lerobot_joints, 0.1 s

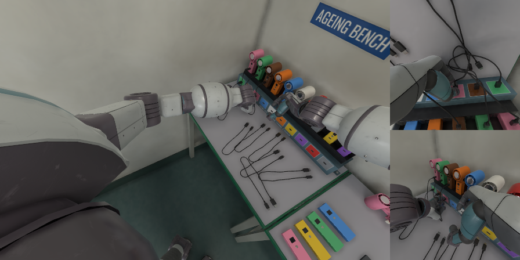R joints 87 34 -105 94 36 -33 100, 747 27 137, 0 50 -87, 100 1 0, 32, tips 23 22 137, 24 95 139, 9 54 93. L joints 56 28 -64 74 26 -45 -127, 887 142 49, 98 -8 -19, 19 13 97, 0, tips 22 -49 152, 24 -71 154, 9 -56 79. Torso joints 555. Base. Camera 107 39 743, 48 31 -82, 54 -84 0
{"right_j1.pos": 87.4, "right_j2.pos": 34.4, "right_j3.pos": -105.2, "right_j4.pos": 94.0, "right_j5.pos": 36.5, "right_j6.pos": -33.1, "right_j7.pos": 100.4, "right_grip.pos": 27, "right_thumb_x.pos": 23.5, "right_thumb_y.pos": 21.7, "right_thumb_z.pos": 136.7, "right_index_x.pos": 23.6, "right_index_y.pos": 94.9, "right_index_z.pos": 138.6, "right_middle_x.pos": 8.7, "right_middle_y.pos": 54.3, "right_middle_z.pos": 92.9, "left_j1.pos": 55.9, "left_j2.pos": 28.1, "left_j3.pos": -63.9, "left_j4.pos": 74.1, "left_j5.pos": 26.2, "left_j6.pos": -45.3, "left_j7.pos": -127.3, "left_grip.pos": 0, "left_thumb_x.pos": 21.8, "left_thumb_y.pos": -49.4, "left_thumb_z.pos": 152.0, "left_index_x.pos": 24.3, "left_index_y.pos": -70.8, "left_index_z.pos": 154.1, "left_middle_x.pos": 9.0, "left_middle_y.pos": -55.5, "left_middle_z.pos": 78.6, "t1.pos": 554.7, "forward.pos": 0.0, "left.pos": 0.0, "turn_left.pos": 0.0}

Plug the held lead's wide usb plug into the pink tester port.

{"right_j1.pos": 87.4, "right_j2.pos": 34.4, "right_j3.pos": -105.2, "right_j4.pos": 94.1, "right_j5.pos": 36.4, "right_j6.pos": -33.2, "right_j7.pos": 100.4, "right_grip.pos": 27, "right_thumb_x.pos": 23.5, "right_thumb_y.pos": 21.7, "right_thumb_z.pos": 137.0, "right_index_x.pos": 23.3, "right_index_y.pos": 94.1, "right_index_z.pos": 138.6, "right_middle_x.pos": 8.7, "right_middle_y.pos": 54.0, "right_middle_z.pos": 92.7, "left_j1.pos": 55.8, "left_j2.pos": 28.4, "left_j3.pos": -63.9, "left_j4.pos": 74.5, "left_j5.pos": 26.5, "left_j6.pos": -45.4, "left_j7.pos": -127.4, "left_grip.pos": 0, "left_thumb_x.pos": 25.8, "left_thumb_y.pos": -82.3, "left_thumb_z.pos": 136.6, "left_index_x.pos": 30.9, "left_index_y.pos": -37.6, "left_index_z.pos": 137.7, "left_middle_x.pos": 9.0, "left_middle_y.pos": -55.6, "left_middle_z.pos": 78.5, "t1.pos": 554.5, "forward.pos": 0.0, "left.pos": 0.0, "turn_left.pos": 0.0}
